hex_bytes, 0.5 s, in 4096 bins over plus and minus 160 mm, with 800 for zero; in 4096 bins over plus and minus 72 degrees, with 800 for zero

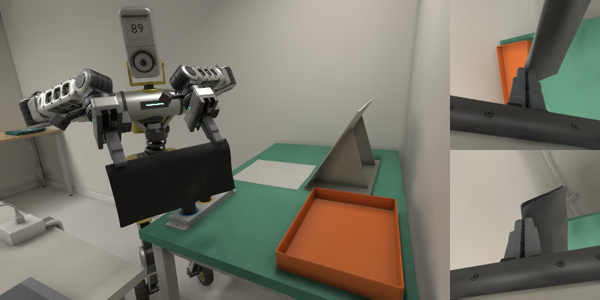R -213 131 466, 39 71 -59, -39 71 59, 3. L -30 129 588, 39 71 -59, -39 71 59, 2. Base. Camera 366, -2 25 97, 100 7 0

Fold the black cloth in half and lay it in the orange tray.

7F67FD803800800800F26800800800800800800FA5F3A8EA990
